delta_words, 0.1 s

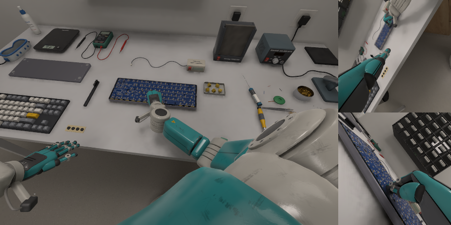R -71 451 369, -13 82 56, -19 -58 79, 0, tips 11 37 80, 16 33 83, 4 33 82, -6 27 40, -14 27 37. L -257 364 77, -3 99 -11, -26 -12 -96, 19, tips 37 -68 49, 18 -94 64, 3 -101 68, -11 -95 64, -26 -82 55. Head -38 56. Camera 476, 0 83 56, 100 0 0

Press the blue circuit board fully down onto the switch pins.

R right 4 down 4 near 1 tipaway 0t500500500i498496499m500496499r500500500l500500500 L right 0 close 1t500500500i500501501m500499499r500500501l500500499
